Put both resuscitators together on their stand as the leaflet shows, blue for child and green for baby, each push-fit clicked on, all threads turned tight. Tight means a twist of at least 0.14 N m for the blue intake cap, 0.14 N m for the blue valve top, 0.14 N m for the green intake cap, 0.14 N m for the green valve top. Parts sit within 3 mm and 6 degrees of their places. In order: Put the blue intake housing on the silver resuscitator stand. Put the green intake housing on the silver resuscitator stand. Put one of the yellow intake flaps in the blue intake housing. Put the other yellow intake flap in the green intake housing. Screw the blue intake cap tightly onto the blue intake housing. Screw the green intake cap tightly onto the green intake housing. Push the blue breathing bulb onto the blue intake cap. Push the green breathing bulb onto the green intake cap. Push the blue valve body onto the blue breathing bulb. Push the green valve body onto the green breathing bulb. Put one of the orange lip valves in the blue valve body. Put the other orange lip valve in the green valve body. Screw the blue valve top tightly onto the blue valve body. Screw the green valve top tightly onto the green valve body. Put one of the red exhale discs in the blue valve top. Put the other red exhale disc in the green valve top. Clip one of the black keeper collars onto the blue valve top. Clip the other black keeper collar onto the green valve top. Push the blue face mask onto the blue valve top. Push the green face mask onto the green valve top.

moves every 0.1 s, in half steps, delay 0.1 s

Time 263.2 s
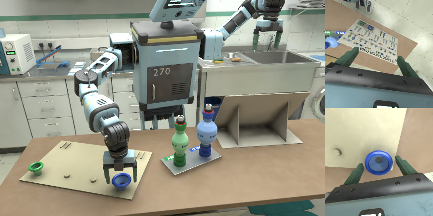C526 R460665428500600500600500508091e419587489 L622562541500600499595500531110e626519617

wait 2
R500500500500500500460
R500500500500500500460
R500500500499500498460
R500500500500500500460
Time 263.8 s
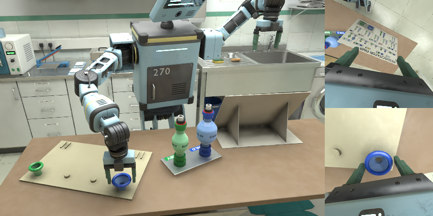C526 R460665428500600500600500508072e419587489 L622562541500600499595500531110e626519617

R498500501500500500490
R500500500500500500490
R499500498500500500490
hold
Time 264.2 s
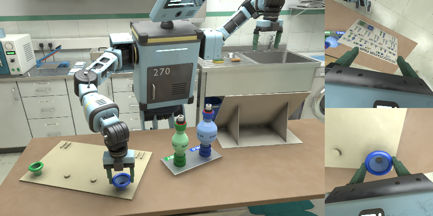C526 R459665428500600500600500508071e419587489 L622562541500600499595500531110e626519617

hold
hold
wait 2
R504478503
R513454507
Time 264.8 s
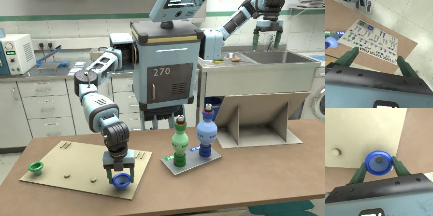C526 R460664428500600500600500508071e419586489 L622562541500600500595500531110e626519617

R531434518e493462499
R552426532e498458496
R562414538e503456496
R564412542e507458496
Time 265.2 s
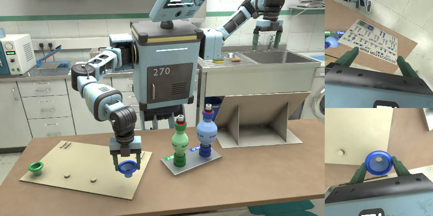C526 R469648434500600499600500508071e418578489 L622563541500600500595500531110e626519617

R564404537e513454495
R564406537
R565408539
R565408539
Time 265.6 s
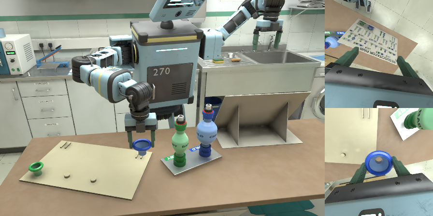C526 R483627442500600499600500508071e421569488 L622562541500600500595500531110e626519617

R567412540
R571414543e545454495
R574420545e550454497
R578424548e555458499
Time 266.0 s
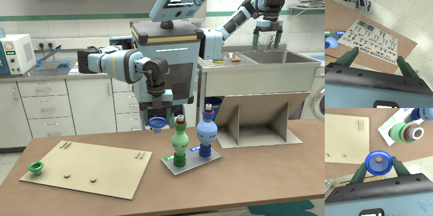C526 R496611450500600499600500508071e428562487 L622562541500600500595500531110e626519617

R584434552e564464502
R590444553e571468502
R593460556e576476504
R598478560e582482508
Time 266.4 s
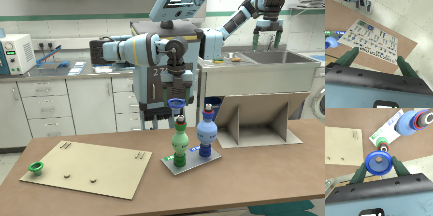C526 R518597463500600500600500508071e446553487 L622563541500600500595500531110e626519617

R600488560e584486511
R598504560e586494515
R589514556500500500500
R578510548
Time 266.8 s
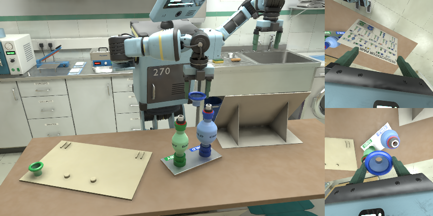C526 R538596475500600500600500508071e464551490 L622562541500600499595500531110e626519617

R558512536
R539510525
R520506512
R506506504
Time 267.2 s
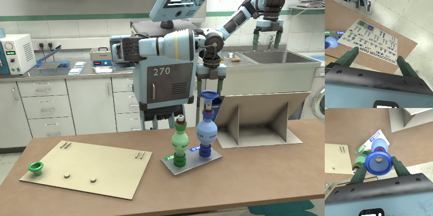C526 R548599481500600499600500508071e473552493 L622562541500600500595500531110e626519617

R500504500
R500504500
hold
hold
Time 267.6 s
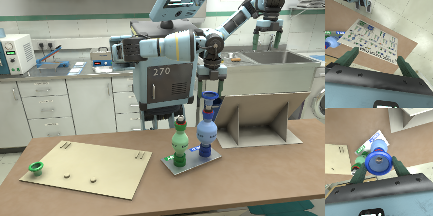C526 R548599481500600499600500508071e473552492 L622562541500600499595500531110e626519617

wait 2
R500504500
R500508500
R500510500
R500510500
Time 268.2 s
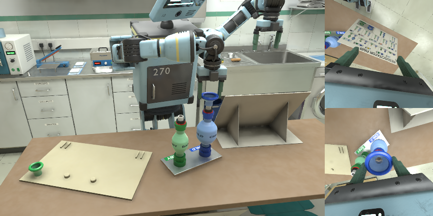C526 R548601481500600500600500508071e473553492 L622562541500600499595500531110e626519617

R500510500
R500508500
R500508500
R500510500
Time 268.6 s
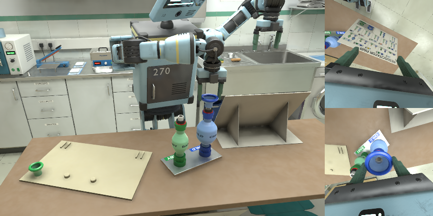C526 R548603481500600499600500508071e472554492 L622562541500600499595500531110e626519617

R500510500
R500508500
R500506500
hold
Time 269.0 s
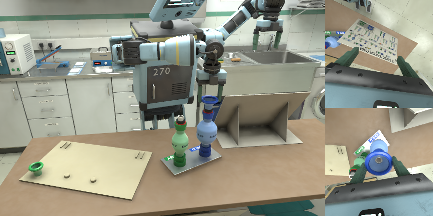C526 R548604481500600499600500508071e472555492 L622562541500600499595500531110e626519617

hold
R500510500
R500520500
R497526499
R499532498
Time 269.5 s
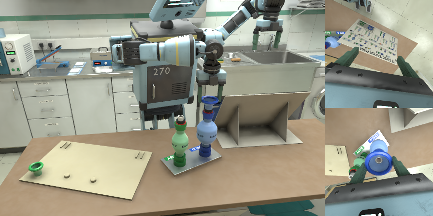C526 R548605481501600499600499508071e472556492 L622562542500600499595500531110e626519617

R499532498
hold
hold
hold
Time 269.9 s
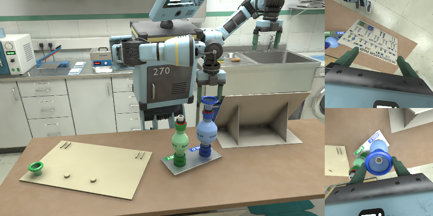C526 R548605481501600499600499508071e472556491 L622563542500600500595500531110e626519617

R499522498e501502497
R499512498
R501506497
R499502498
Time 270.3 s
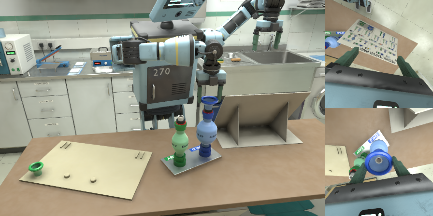C526 R548605481500600500600500508071e472555491 L622563541500600500595500531110e627519617

R500500500
hold
hold
hold
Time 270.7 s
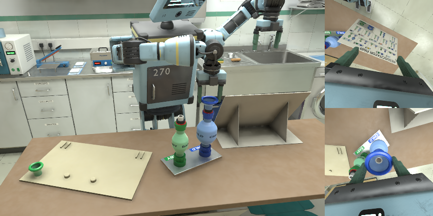C526 R548605481500600500600500508071e472555491 L622562541500600499595500531110e626519617

R499500498500500500519
hold
hold
hold
hold
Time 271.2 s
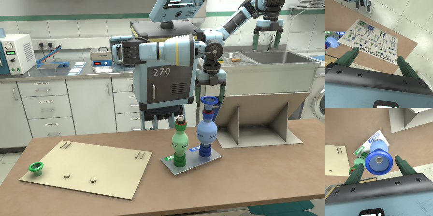C526 R548604481500600500600500508090e472555491 L622562541500600499595500531110e626519617

hold
R500480500
R493460499
R470452495
R441464490
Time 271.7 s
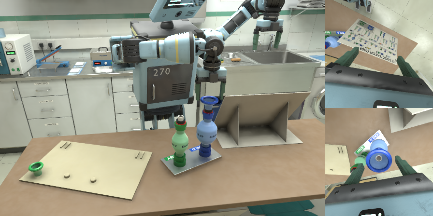C526 R547599481500600499600500508090e470552491 L622562541500600499595500531110e626519617

R410478481e415484482
R387496476e392492481
R378508476
R376520477501500502484
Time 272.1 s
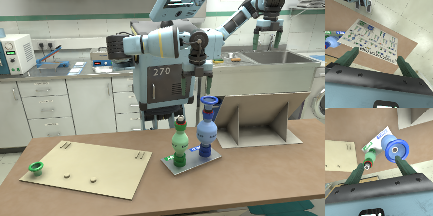C526 R527595477501600499600499508090e448550488 L622562541500600499595500531110e626519617

R378522476
R379528478e386520509
R379532478e387522517
R380532475e394524525
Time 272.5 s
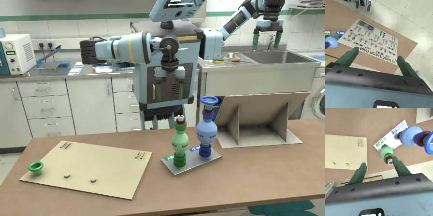C526 R500600472500600499600500508074e422555490 L622562541500600499595500531110e626519617

R380536475e397528532
R381534477e403528538
R381538477e407530542
R381538477e413530549
